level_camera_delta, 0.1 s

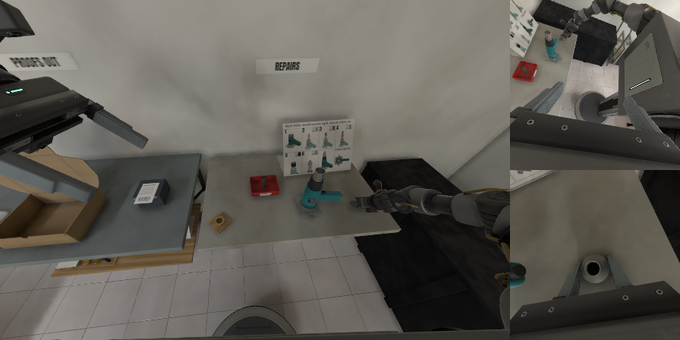R 521 724 491, 0 85 53, 100 0 0, 46. L -195 158 177, 74 67 -8, 1 -13 -99, 110. Base. Camera 1501, 0 71 71, 100 0 0

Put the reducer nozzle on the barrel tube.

R500499500500500500490 L500500500 B500500500
